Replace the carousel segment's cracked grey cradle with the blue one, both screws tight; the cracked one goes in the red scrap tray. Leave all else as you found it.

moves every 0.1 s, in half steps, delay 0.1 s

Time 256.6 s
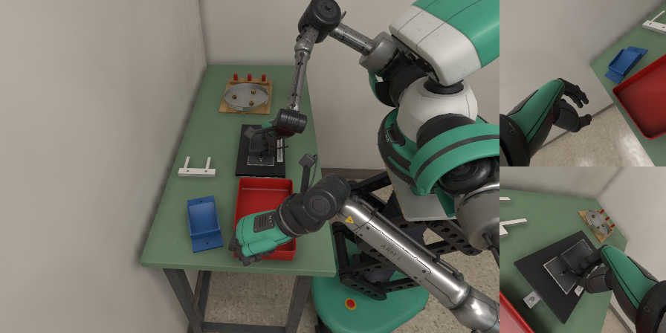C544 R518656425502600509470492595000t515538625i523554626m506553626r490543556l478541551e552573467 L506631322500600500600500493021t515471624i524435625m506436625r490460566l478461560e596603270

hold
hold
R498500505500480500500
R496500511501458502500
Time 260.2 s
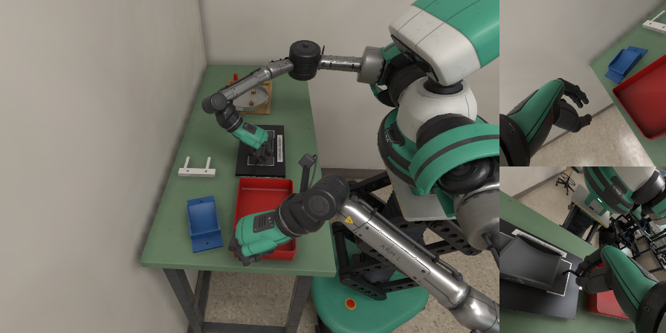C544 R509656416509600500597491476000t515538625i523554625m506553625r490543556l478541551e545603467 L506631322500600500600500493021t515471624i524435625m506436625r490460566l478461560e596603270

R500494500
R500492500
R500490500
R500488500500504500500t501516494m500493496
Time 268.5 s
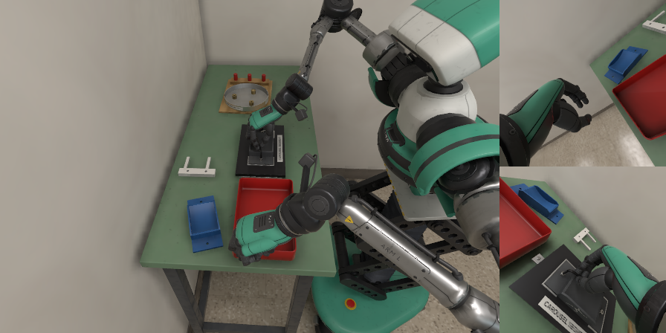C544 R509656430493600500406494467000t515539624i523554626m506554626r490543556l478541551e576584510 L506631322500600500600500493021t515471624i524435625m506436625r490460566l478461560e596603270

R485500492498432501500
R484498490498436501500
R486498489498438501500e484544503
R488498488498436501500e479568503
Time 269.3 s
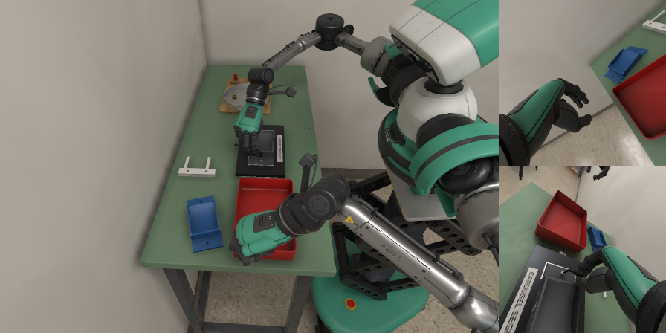C544 R504656425497600494475494403000t515539624i524554626m506554626r490543556l478541551e569599509 L506631322500600500600500493021t515471624i524435625m506436625r490460566l478461560e596603270

R503500474500402500500e431520422
R507500477500402500500i498491496e436510413
R512500479501402502500e442506408
R515500480501402502500e449502405
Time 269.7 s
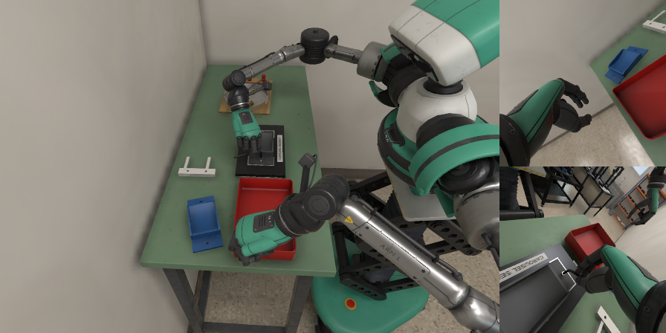C544 R504656420502600493544493411000t515539624i523554626m506554626r490543556l478541551e555604493 L506631322500600500600500493021t515471624i524435625m506436625r490460566l478461560e596603270

R518500482503404501500e457494403
R521500488503404501500e467488409
R519500493503418501500e478488426
R514502497504440503500e485492450
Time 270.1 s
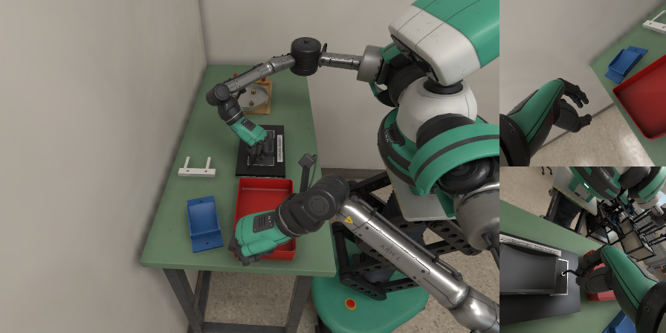C544 R508656416506600494592492462000t515539624i523553625m506554626r490543556l478541551e546603474 L505631322500600500600500493021t515471624i524435625m506436625r490460566l478461560e596603270

R508498498504466503500
hold
R501500502502498499500
hold
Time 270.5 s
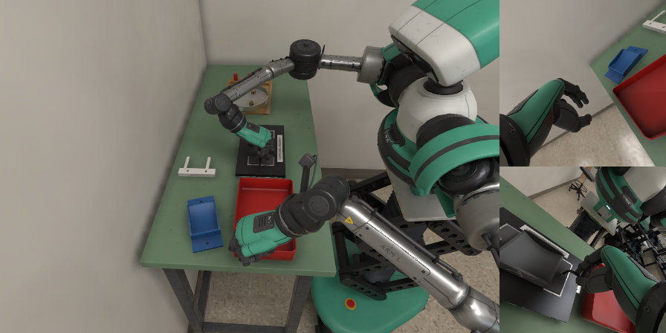C544 R510656415506600497599493490000t515539624i523553625m506554626r490543556l478541551e545602467 L506631322500600500600500493021t515471624i524435625m506436625r490460566l478461560e596603270

hold
hold
R502498499
R502494499
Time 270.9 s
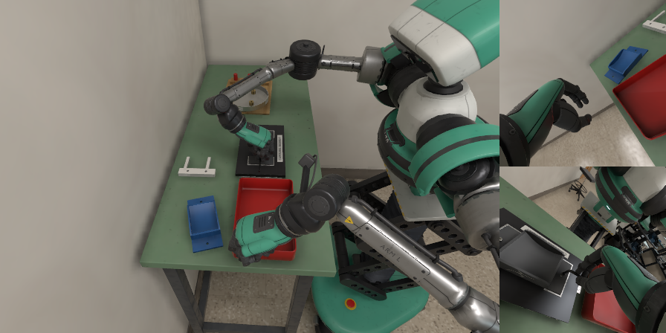C544 R510656416507600498599493490000t515539624i523553625m506554626r490543556l478541551e545602467 L506631322500600500600500493021t515471624i524435625m506436625r490460566l478461560e596603270

R500490500
R501478502500502500500
R500468504500508500500
R503466514500530500500
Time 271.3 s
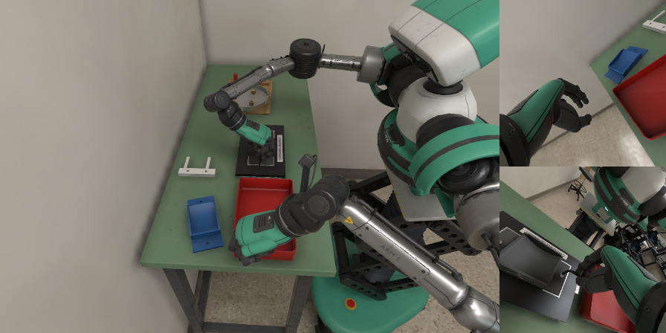C544 R510652416507600498599493489000t515539624i523553625m506554626r490543556l478541551e545601467 L506631322500600500600500493021t515471624i524435625m506436625r490460566l478461560e596603270

R505470524500556500500e521486572
R508482536500580500500e540490605
R511492541497596499500e554496621
R513498545497604499500e573498627
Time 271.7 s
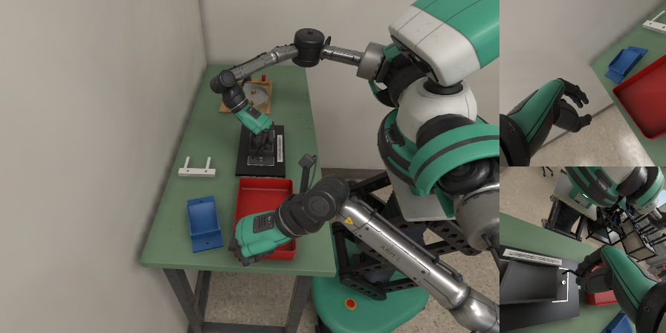C544 R511648421505600496584494446000t515539624i523553625m506554626r490543556l478541551e549599481 L505631322500600500600500493021t515471624i524435625m506436625r490460566l478461560e596603270

R513498545499604498500e587500620
R512498543497604499500e596498607
R511498541498606501500e605490593
R514500542498606501500e606490577
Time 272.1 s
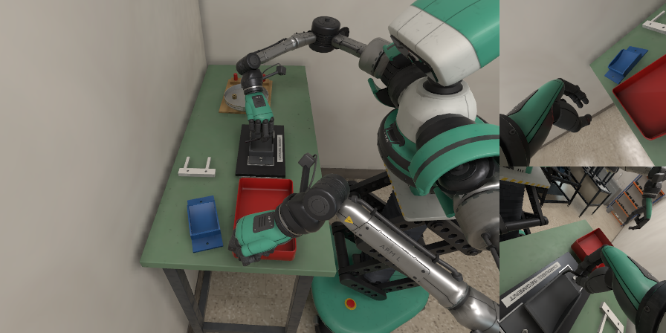C544 R514648430500600494522494403000t515539624i523553625m506554626r490543556l478541551e567598506 L505631322500600500600500493021t515471624i524435625m506436625r490460566l478461560e596603270

R514500542497604499500
R512500539497598499500
R510498535498592501500
R510500535500590500500
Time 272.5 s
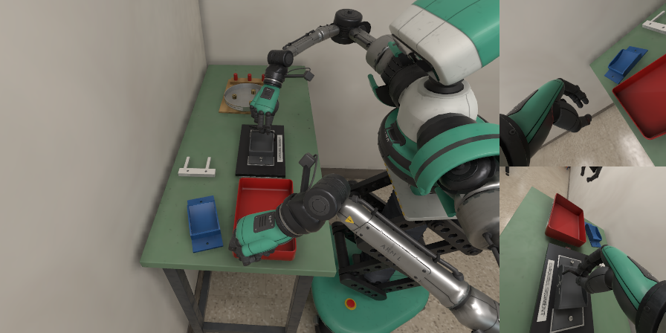C544 R516648439495600495449493414000t515539624i523553625m506554626r490543556l478541551e588597520 L506631322500600500600500493021t515471624i524435625m506436625r490460566l478461560e596603270

R510500535499592498500
R508500536499594498500
R509500538500600500500e497492499
R508500540502604499500e475480490
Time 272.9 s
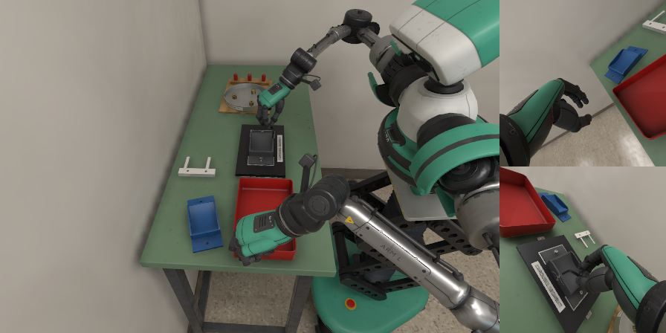C544 R518648447493600498406493466000t515539624i523553625m506554626r490543556l478541551e598598523 L506631322500600500600500493021t515471624i524435625m506436625r490460566l478461560e596603270

R509500542502606499500e451474482
R509502542501606497500e435470471
R508500540501606497500
R508502534503606496500
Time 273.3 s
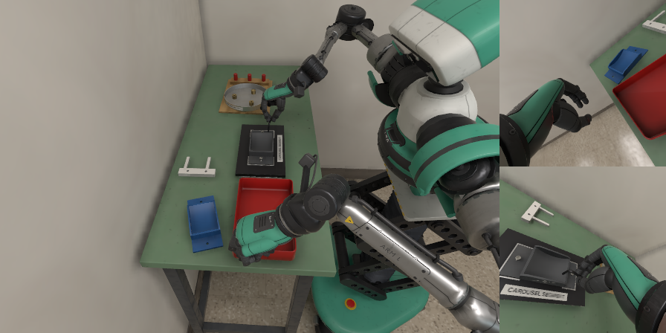C544 R521648456494600502409493542000t515539624i523553625m506554626r490543556l478541551e590594520 L506631322500600500600500493021t515471624i524435625m506436625r490460566l478461560e596603270

R509506522503606496500i499493497e412472443
R509512505502604495500e413452426
R508516489502604495500e419434410
R506516481505592496500e434434410
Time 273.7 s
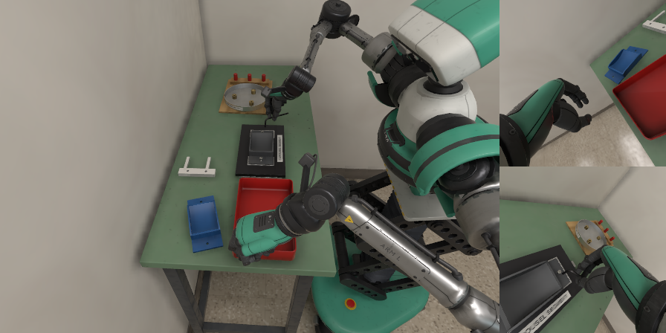C544 R522650459498600505464495593000t515539624i524554625m506554626r490543556l478541551e573587509 L506631322500600500600500493021t515471624i524435625m506436625r490460566l478461560e596603270

R506510484503568496500e459450429
R505506491501540497500e480472459
R504502498501516497500
hold
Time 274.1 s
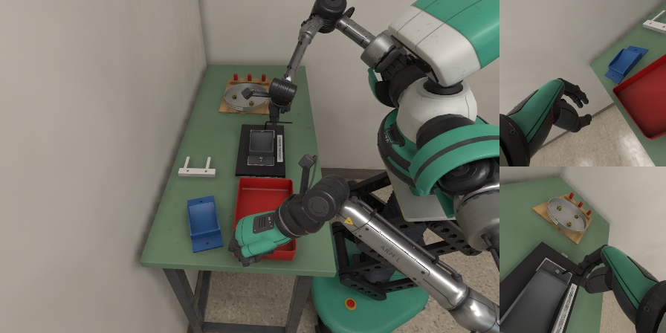C544 R523652457501600507507493600000t515539624i524554625m506554626r490543556l478541551e564576495 L506632321500600500600500493021t515471624i524435625m506436625r490460566l478461560e596604270

hold
hold
hold
hold
hold
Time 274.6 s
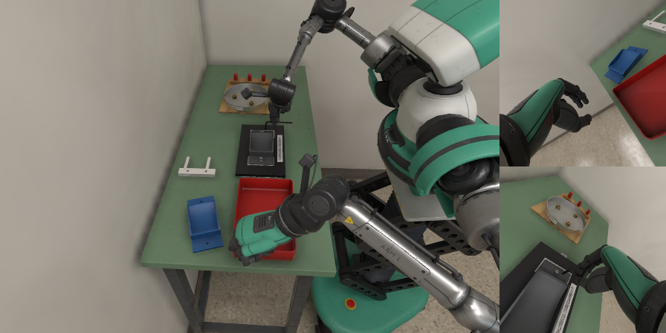C544 R523652457502600507507493600000t515539624i524554625m506554626r490543556l478541551e563576494 L506631322500600500600500493021t515471624i524435625m506436625r490460566l478461560e596604270

R491510504497500499500
R481520507496502497500
R483518506498502496500
R491508504499500498500
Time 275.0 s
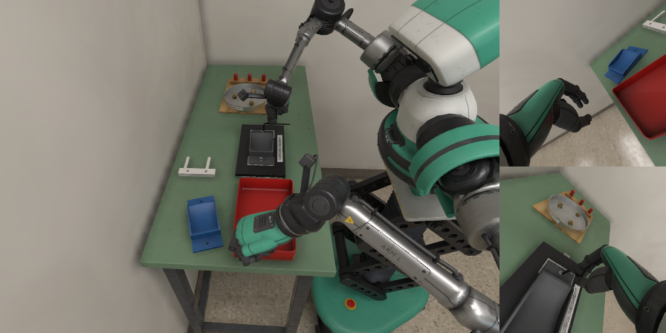C544 R521655458503600505508494600000t515539624i524554625m506554626r490543556l478541551e562578494 L506631322500600500600500493021t515471624i524435625m506436625r490460566l478461560e596604270

R496502502
hold
hold
hold
hold
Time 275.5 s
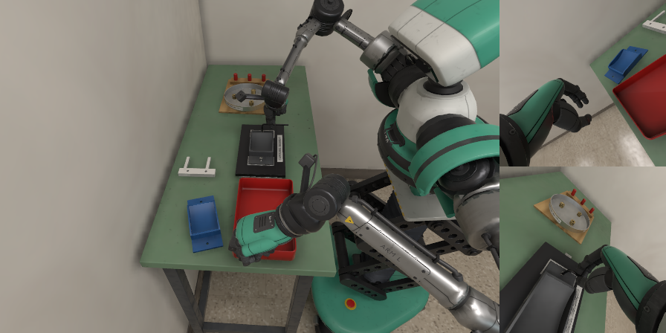C544 R520656458504600505507495600000t515539624i524554625m506554626r490543556l478541551e562578494 L506631322500600500600500493021t515471624i524435625m506436625r490460566l478461560e596604270

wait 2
R503500501
R504502503t503516494i497492497
R502504504
hold
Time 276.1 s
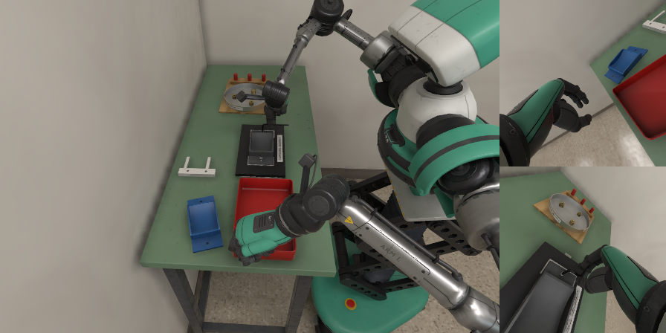C544 R521656458504600505507495600000t515539624i523554625m506554626r490543556l478541551e562579494 L506631322500600500600500493021t515471624i524435625m506436625r490460566l478461560e596604270

R502502499499506498500
R500500496499508498500
R499500498500500500500
R502502504500492500500
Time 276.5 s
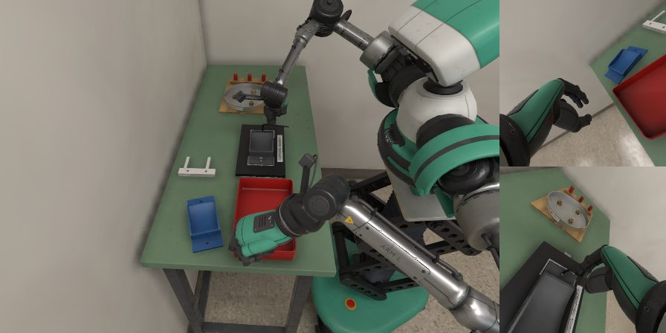C544 R521656458504600505511495599000t515539624i523554625m506554626r490543556l478541551e562579494 L506631322500600500600500493021t515471624i524435625m506436625r490460566l478461560e596604270

R503502501500504500500
R500502496500516500500
R499502498500502500500
R500502504500484500500
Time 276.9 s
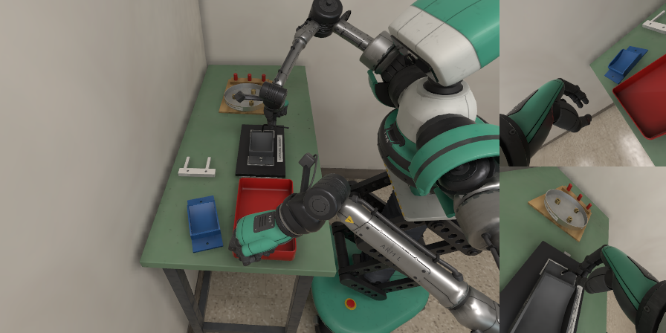C544 R521657458504600505514495599000t515539624i523554625m506554626r490543556l478541551e561580494 L506631322500600500600500493021t515471624i524435625m506436625r490460566l478461560e596604270

R500500504500494500500
R499500498500514500500
R499500498500508500500
R501500502500488500500
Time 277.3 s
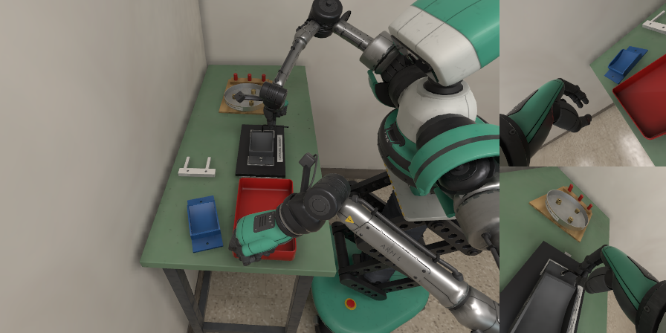C544 R521657458504600505513495599000t515539624i523554625m506554626r490543556l478541551e561580494 L506631322500600500600500493021t515471624i524435625m506436625r490460566l478461560e596604270

R501500506500476500500e511490508
R501498506500474500500
R500498504501484502500
Rt501516494i499492497
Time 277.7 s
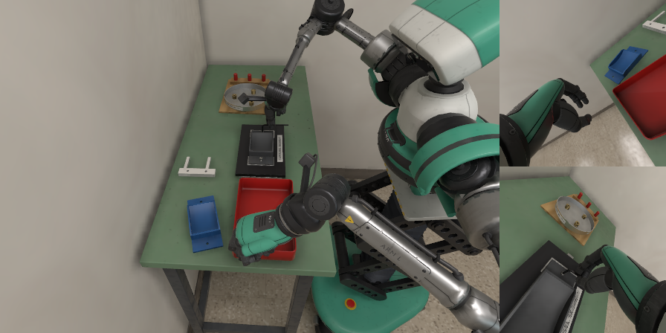C544 R521657459504600505498495600000t515539624i523554625m506554626r490543556l478541551e563578496 L506631322500600500600500493021t515471624i524435625m506436625r490460566l478461560e596603270

hold
hold
hold
R500500504500482500500
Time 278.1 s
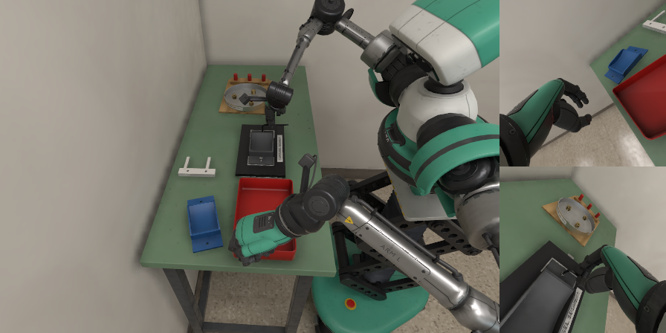C544 R520657459503600506497494600000t515539624i523554625m506554626r490543556l478541551e563578496 L506631322500600500600500493021t515471624i524435625m506436625r490460566l478461560e596603270

R498500510500460500500
R495500518499436503500
R493500521499418503500
R490500520499410503500e579534580
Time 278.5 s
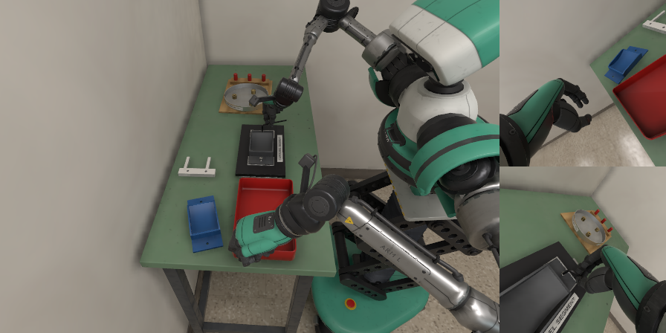C544 R520657462501600506462495592000t514539624i523554625m506554626r490543556l478541551e568578501 L506631321500600500600500493021t515471624i524435625m506436625r490460566l478461560e596603270

R486500518498410505500e591574587
R484498517498410505500e604580581
R483498515497410504500e604578563
R480498510499410503500e597562544
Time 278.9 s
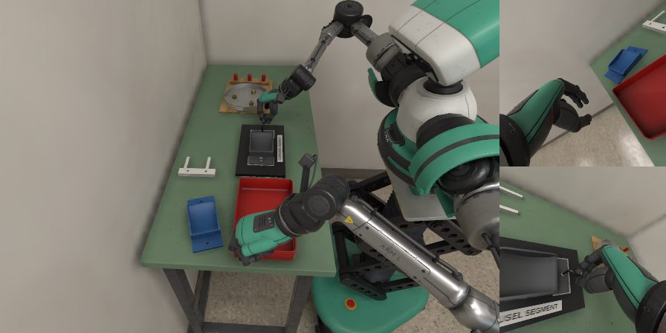C544 R517657465496600503412495548000t515539624i523554625m506554626r490543556l478541551e587590518 L506631322500600500600500493021t515471624i524435625m506436625r490460566l478461560e596603270

R479500508497410504500e580544528
R478498504496410502500
R478498500496412502500
R479498497496416500500
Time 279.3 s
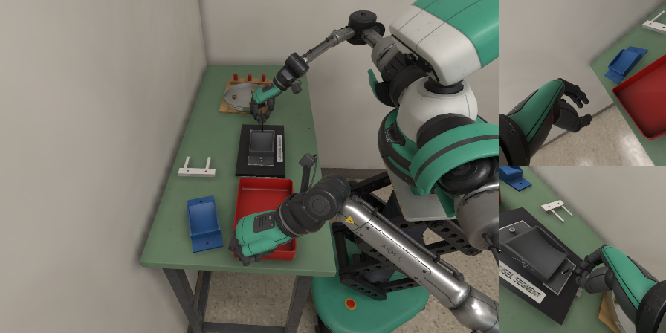C544 R512657466496600499402496483000t515539624i523554625m506554626r490543556l478541551e603600525 L506631322500600500600500493021t515471624i524435625m506436625r490460566l478461560e596603270

R479498494496420500500
R481498489496420500500
R481498485498418501500
R484498481498414501500
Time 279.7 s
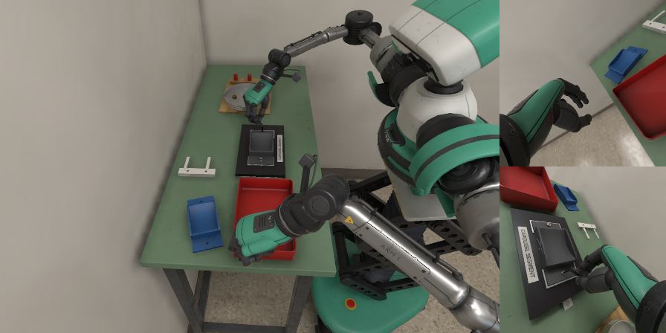C544 R508657464498600496429496430000t515539624i523554626m506553625r490543556l478541551e600599524 L506631322500600500600500493021t515471624i524435625m506436625r490460566l478461560e596603270

R487496477497410499500
R492498475497408499500
R496498473498408501500
R501498475500408500500e414496446
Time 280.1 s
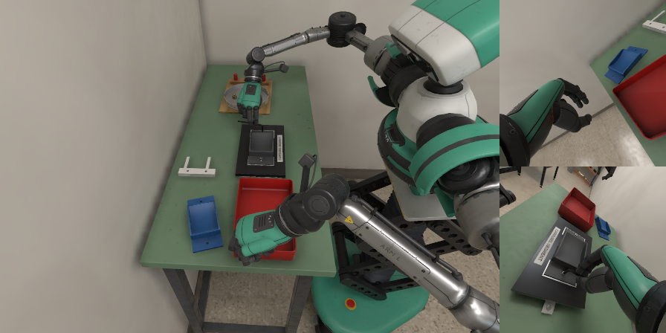C544 R506657460502600494488495401000t515539624i523554626m506553625r490543556l478541551e584599518 L506631322500600500600500493021t515471624i524435625m506436625r490460566l478461560e596603270

R504500476501410502500e418496442
R508500476501410502500e426500438
R512500479502410499500e434502437
R515500481502410499500e443498437
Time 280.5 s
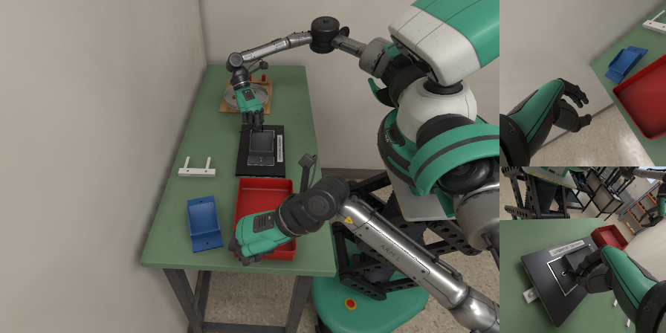C544 R507657455504600496553495415000t515539624i523554625m506554625r490543556l478541551e567599506 L505631322500600500600500493021t515471624i524435625m506436625r490460566l478461560e596603270

R519502484503408501500e451490439
R519500489501418502500e466486452
R514500493502438499500e479490466
R510500497502462499500
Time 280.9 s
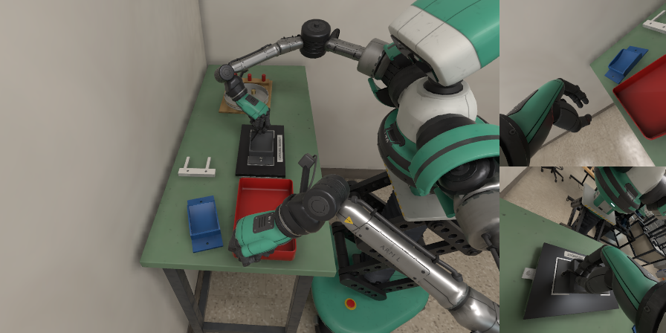C544 R511657452505600500593495463000t514539624i523554625m506554626r490543556l478541551e557597494 L506631321500600500600500493021t515471624i524435625m506436625r490460566l478461560e596603270

R504500500502484499500
hold
hold
hold
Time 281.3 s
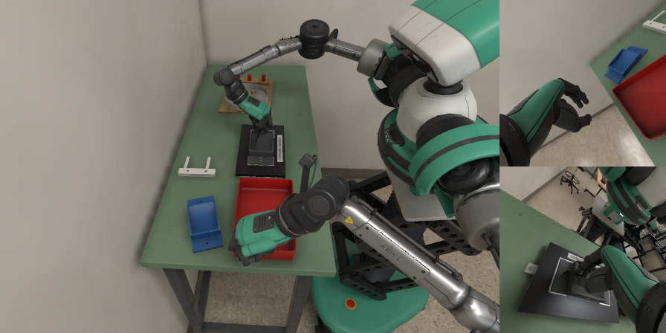C544 R511657452506600501596495474000t515539624i523554625m506554626r490543556l478541551e555596492 L506631322500600500600500493021t515471624i524435625m506436625r490460566l478461560e596603270

R502498499500500500500
R502496499
R500492500
R500488500
R500486500500504500500
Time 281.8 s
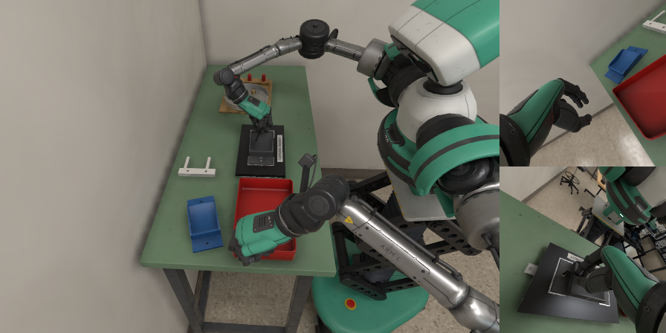C544 R511656452506600501596495474000t515539624i523554625m506554626r490543556l478541551e555596492 L505631322500600500600500493021t515471624i524435625m506436625r490460566l478461560e596603270

R496488502500522500500
R491490504500546500500
R486492511500576500500e532500542
R484492517498602501500e551496564
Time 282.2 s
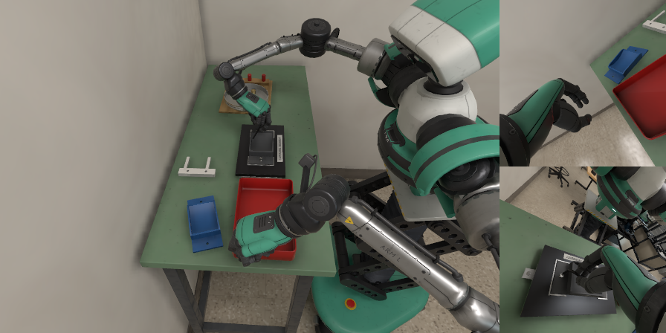C544 R510654452506600501590495458000t515539624i523554625m506554626r490543556l478541551e556596494 L506631321500600500600500493021t515471624i524435625m506436625r490460566l478461560e596603270

R486492522497614499500e571500579
R490494525497616499500e586498581
R493492528498618501500e601498580
R502494528498616501500e611498573
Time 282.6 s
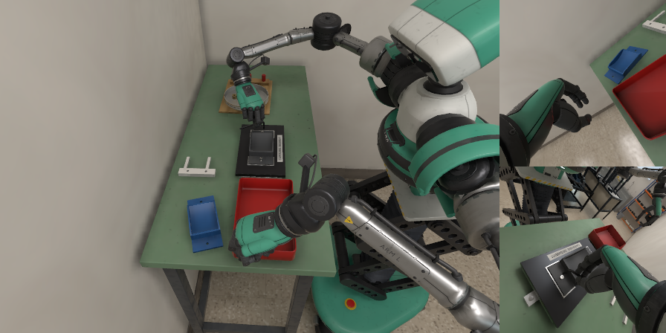C544 R507653456505600496533495406000t515539624i523554625m506554626r490543556l478541551e570595509 L506631322500600500600500493021t515471624i524435625m506436625r490460566l478461560e596603270

R511496528498612501500
R514496524498608501500
R517500521498600501500
R519498515498590501500
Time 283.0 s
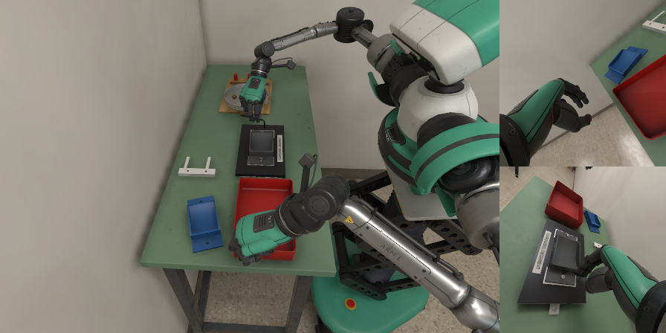C544 R509652462500600495451496413000t515539624i523554625m506554626r490543556l478541551e593596522 L506631322500600500600500493021t515471624i524435625m506436625r490460566l478461560e596603270

R519498511500584500500
R521500507500582500500
R522500505500582500500
R524498504500586500500
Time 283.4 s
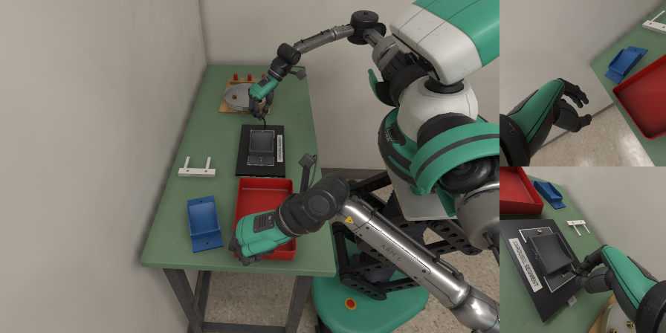C544 R513652464497600495409495459000t515539624i523554625m506554626r490543556l478541551e606600525 L506631322500600500600500493021t515471624i524435625m506436625r490460566l478461560e596603270

R525500501502592499500
R527502496502600499500
R528500489500608500500
R527500482499612498500
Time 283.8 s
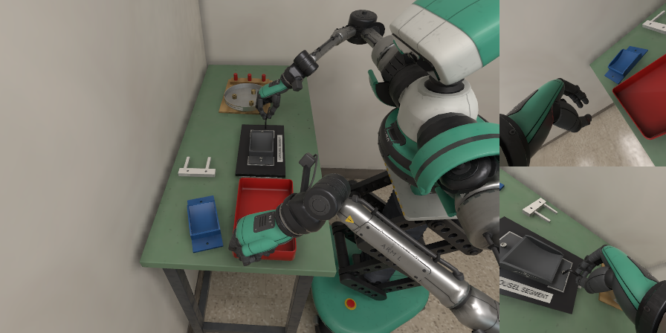C544 R518652465494600498404495526000t515539624i523554625m506554626r490543556l478541551e601598524 L506631322500600500600500493021t515471624i524435625m506436625r490460566l478461560e596603270

R524500477501616497500e362454431
R523502473502614495500e370452414 Le500500500
R517500476502590495500e406454421 Le500502500
R510498484503562496500e445460442
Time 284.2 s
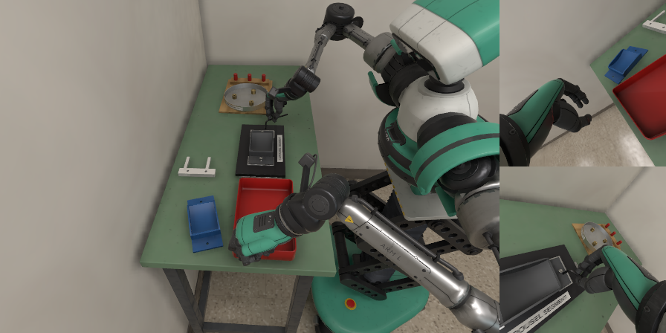C544 R523652460494600502455496589000t515539624i523554625m506554626r490543556l478541551e575589511 L506631322500600500600500493021t515471624i524435625m506436625r490460566l478461560e596603270

R505498493503534496500e472472465
hold
R502498499
hold
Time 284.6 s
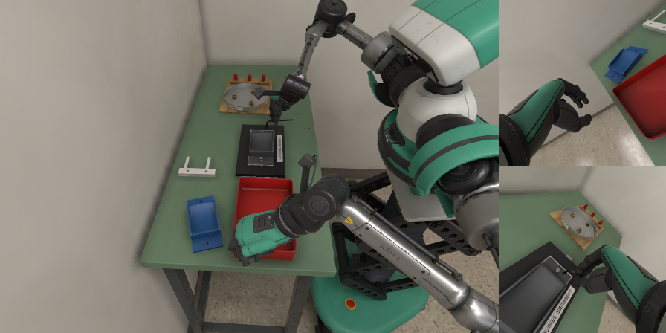C544 R524652458496600505483495598000t515539624i523554625m506554626r490543556l478541551e568584504 L506631322500600500600500493021t515471624i524435625m506436625r490460566l478461560e596603270

hold
hold
hold
R489510505497500499500
R478518510496500497500
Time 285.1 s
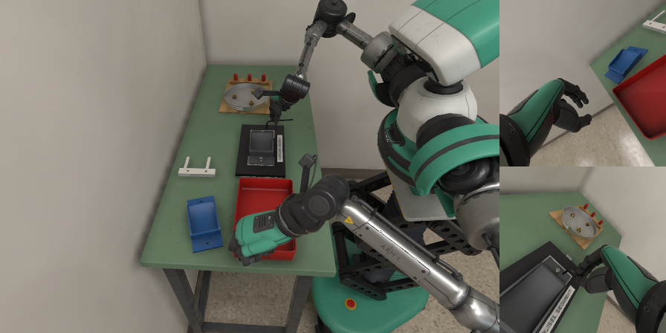C544 R524652458497600505483495598000t515539624i523554625m506554626r490543556l478541551e568583503 L506631322500600500600500493021t515471624i524435625m506436625r490460566l478461560e596603270

R480516510496500497500
R488508503
R496504500
R500500500
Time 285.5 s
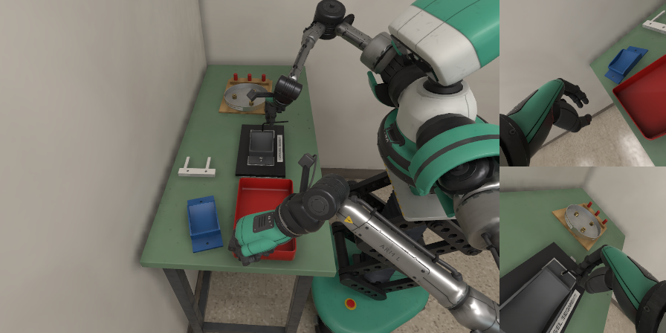C544 R521655460498600502483497599000t515539624i523554625m506554626r490543556l478541551e567585504 L505631322500600500600500493021t515471624i524435625m506436625r490460566l478461560e596603270

hold
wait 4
R501502502
R502504504499498498500
hold
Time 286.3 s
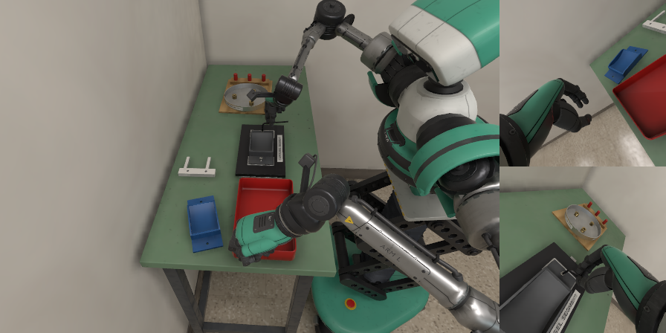C544 R521656460498600503483497599000t515539624i523554625m506554626r490543556l478541551e567585504 L506631322500600500600500493021t515471624i524435625m506436625r490460566l478461560e596603270

R501500502500502500500
R502500499500506500500
R503502496500508500500
R500502500500500500500
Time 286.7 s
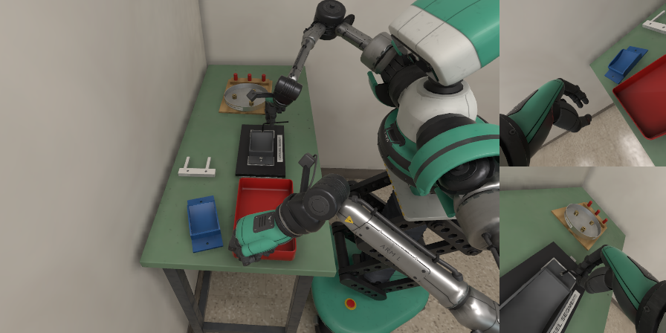C544 R521656460499600502484498599000t515539624i523554625m506554626r490543556l478541551e567586504 L506631322500600500600500493021t515471624i524435625m506436625r490460566l478461560e596603270

R499500503500492500500
R500500500500504500500
R502502495500518500500
R501502497500502500500
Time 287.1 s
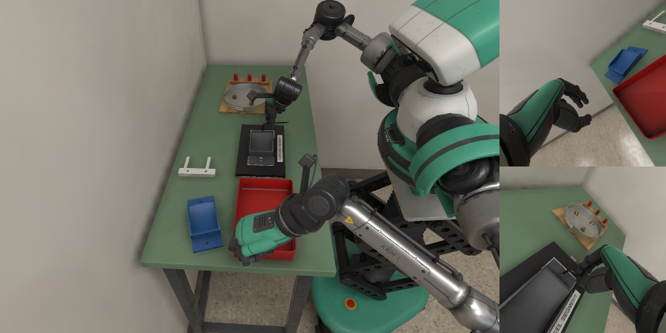C544 R521656460499600502485498599000t515539624i523554625m506554626r490543556l478541551e567586504 L506631322500600500600500493021t515471624i524435625m506436625r490460566l478461560e596603270

R500502504500482500500e511496508
R499500503500494500500
R501500497500514500500
R501502497500506500500
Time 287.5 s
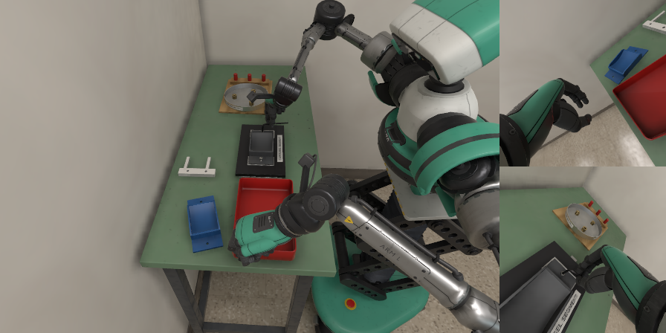C544 R521657460498600502484498599000t515539624i523554625m506554626r490543556l478541551e567586504 L506631322500600500600500493021t515471624i524435625m506436625r490460566l478461560e596602270

R496500502500488500500
R496498506500478500500
R499498507500474500500
hold
